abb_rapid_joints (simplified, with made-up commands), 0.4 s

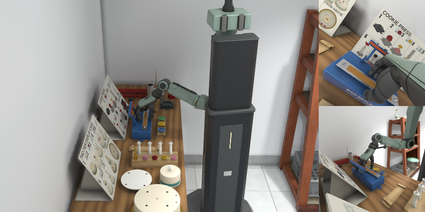R joints -60 -3 112 13 -74 -20, 255 447 79, 0 0 -100, 16 99 0, 46, tips 19 24 148, 31 88 150, 8 88 150, -14 48 78. Torso joints 730. Base. Camera -1984 664 1388, 87 -12 -48, -14 -99 0
MoveAbsJ [-60.2,-2.8,111.9,13.3,-73.7,-20.4], v10, fine, tool0;
g_MoveTo 45.7;
Set_thumb [19.0,23.5,148.4];
Set_index [30.5,88.3,149.9];
Set_middle [8.1,88.4,150.0];
Set_ring [-13.5,48.4,77.9];
Set_torso [730.0];
Set_base [0.0,0.0,0.0];

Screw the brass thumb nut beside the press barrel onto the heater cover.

MoveAbsJ [-60.2,-2.7,112.6,13.3,-74.5,-20.2], v10, fine, tool0;
g_MoveTo 42.7;
Set_thumb [19.0,25.4,148.4];
Set_index [30.5,88.0,149.9];
Set_middle [8.1,87.4,150.0];
Set_ring [-13.3,48.5,79.1];
Set_base [-0.1,0.0,0.0];
